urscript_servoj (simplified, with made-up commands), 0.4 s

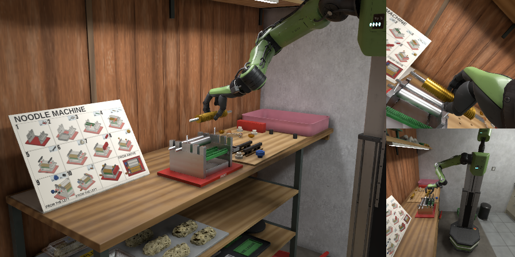R joints -38 66 123 -101 120, 267 -526 215, 1 -36 -93, 11 -93 35, 25, tips 15 29 124, 23 69 125, 6 69 125, -10 42 56. Torso joints 859. Base. Camera 1213 471 469, -63 -74 -22, -76 65 0
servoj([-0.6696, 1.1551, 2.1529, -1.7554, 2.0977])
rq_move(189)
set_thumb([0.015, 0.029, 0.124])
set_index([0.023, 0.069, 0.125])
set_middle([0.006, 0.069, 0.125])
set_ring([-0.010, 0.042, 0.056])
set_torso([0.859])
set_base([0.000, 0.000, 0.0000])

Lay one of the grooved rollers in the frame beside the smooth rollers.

servoj([-0.6827, 1.1643, 2.1588, -1.7557, 2.1137])
rq_move(229)
set_thumb([0.016, 0.045, 0.119])
set_index([0.023, 0.062, 0.123])
set_middle([0.006, 0.062, 0.122])
set_base([0.000, 0.000, 0.0710])
